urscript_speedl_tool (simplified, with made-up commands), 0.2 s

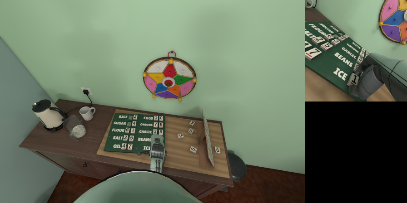R 13 913 386, 0 100 1, 7 -1 100, 21, tips 19 29 148, 20 83 150, 8 54 76, -13 52 67. Base. Head -16 49. Camera 968, 0 75 66, 100 0 0

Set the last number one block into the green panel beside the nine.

speedl(in_tool([0.000, -0.001, 0.019, 0.00, 0.00, 0.00]), a=5)
rq_move(242)
set_thumb([0.000, 0.000, 0.000])
set_index([0.000, 0.000, 0.000])
set_middle([0.000, 0.000, 0.000])
set_ring([0.000, 0.000, 0.000])
set_base([0.000, 0.000, 0.00])
set_head([0.00, 0.00])
